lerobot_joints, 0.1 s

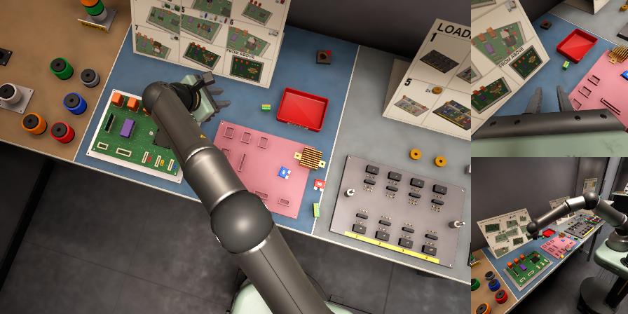R joints -54 52 -4 69 -42 69 -66, 552 412 92, 50 -45 -74, -67 -74 0, 29. Torso joints 526. Base. Camera 177 256 1048, 23 7 -97, 31 -95 0
{"j1.pos": -54.3, "j2.pos": 52.2, "j3.pos": -4.1, "j4.pos": 69.0, "j5.pos": -42.3, "j6.pos": 68.7, "j7.pos": -66.4, "grip.pos": 26, "t1.pos": 526.0, "forward.pos": 0.0, "left.pos": 0.0, "turn_left.pos": 0.0}

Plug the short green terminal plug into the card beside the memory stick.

{"j1.pos": -51.5, "j2.pos": 52.9, "j3.pos": -5.3, "j4.pos": 67.8, "j5.pos": -39.7, "j6.pos": 72.5, "j7.pos": -64.4, "grip.pos": 26, "t1.pos": 526.0, "forward.pos": 0.0, "left.pos": 0.0, "turn_left.pos": 0.0}
